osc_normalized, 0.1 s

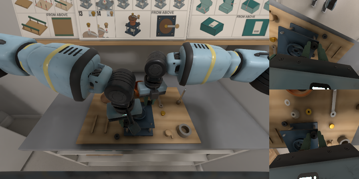R 458 -70 972, 0 0 -100, 18 -98 0, 23. L 355 34 972, 0 0 -100, -18 98 0, 24. Base. Head 0 46. Camera 177 0 1351, 70 0 -72, 0 -100 0

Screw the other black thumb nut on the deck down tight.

[0.000, 0.000, 0.000, -0.005, 0.002, -0.343, 0.66, 0.000, 0.000, 0.000, -0.001, 0.000, -0.343, 0.66, 0.000, 0.000, 0.000, 0.000, 0.000]
